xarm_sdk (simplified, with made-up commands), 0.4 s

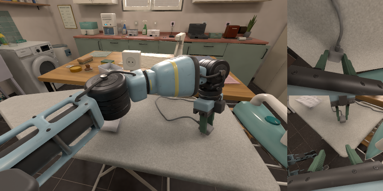R 394 -266 1088, 30 65 -70, 91 -42 -1, 60. L 550 -88 984, -17 -20 -96, 86 -51 -4, 38. Camera 198 31 1324, 77 29 -57, 35 -94 0
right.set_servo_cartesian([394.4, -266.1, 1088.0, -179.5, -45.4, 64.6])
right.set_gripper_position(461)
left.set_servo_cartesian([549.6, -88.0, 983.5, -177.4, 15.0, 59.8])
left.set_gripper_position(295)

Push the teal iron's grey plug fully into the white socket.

right.set_servo_cartesian([394.4, -266.2, 1088.0, -179.5, -45.4, 64.6])
left.set_servo_cartesian([550.8, -85.5, 1009.5, -177.3, 15.1, 59.8])
left.set_gripper_position(215)
